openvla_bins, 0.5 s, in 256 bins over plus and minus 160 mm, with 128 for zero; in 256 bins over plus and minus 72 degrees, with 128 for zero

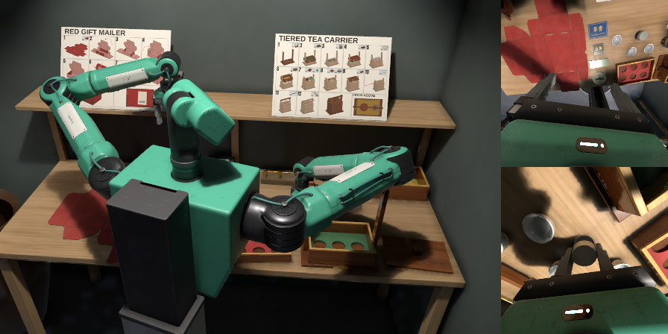R 194 179 1649, -2 83 55, -55 45 -70, 43. L -260 -150 1474, -1 84 55, 93 20 -30, 110. Base. Camera 1868, 1 -84 -55

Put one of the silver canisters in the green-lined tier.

137 103 103 127 128 128 79 128 128 128 128 128 128 255 128 128 128
